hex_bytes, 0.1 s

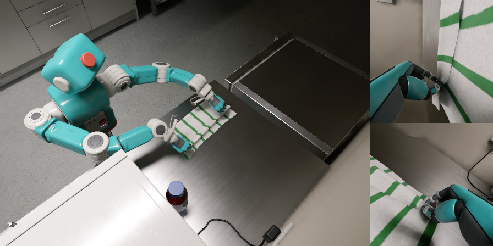R 7 877 484, 30 90 31, 75 -2 -66, 0, tips 11 26 81, 11 37 82, 4 29 44, -7 28 40, -14 26 36. L 149 876 641, 53 84 11, -47 18 87, 0, tips 10 -25 81, 11 -37 81, 4 -29 44, -7 -27 39, -14 -26 36. Camera 1798, -1 83 56, 100 1 0

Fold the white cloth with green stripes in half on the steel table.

800800800800800800D7E800800800800800800800800800800800800800800800800800800800800800DAA800800800800800800800800800800800800800800800
